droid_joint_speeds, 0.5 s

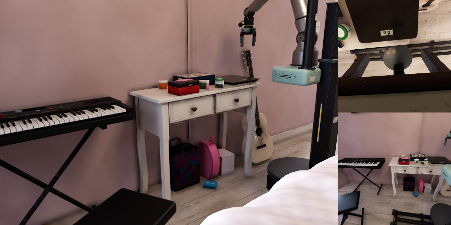R joints 6 16 6 110 -2 54 2, 493 -6 1035, 0 0 -100, -2 -100 0, 110. Torso joints 532. Base. Camera -1004 1714 1132, 80 -54 -26, -57 -82 -3

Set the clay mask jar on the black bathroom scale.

[-0.42, 0.28, -0.03, -0.01, -0.03, -0.26, 0.92, 0.11, 0.000, 0.000, 0.000, 0.000]
